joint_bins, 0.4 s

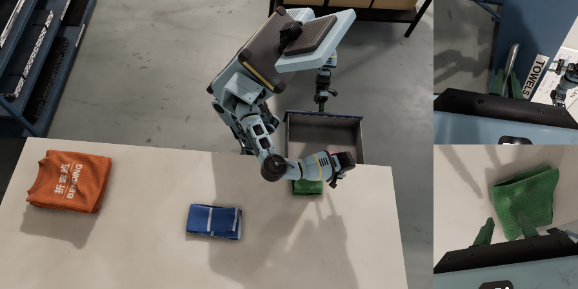R joints 109 41 -88 87 -92 98 -72, 524 -269 876, -19 -11 -98, -86 -47 22, 52. L joints 56 64 -94 104 44 25 84, 346 190 684, 46 -83 -33, 16 -29 94, 12. Torso joints 408. Base. Camera 480 -1023 2418, -28 36 -89, 83 56 -3

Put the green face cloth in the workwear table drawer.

121 127 125 126 124 122 126 121 128 128 128 128 128 128 128 14 128 128 128 128
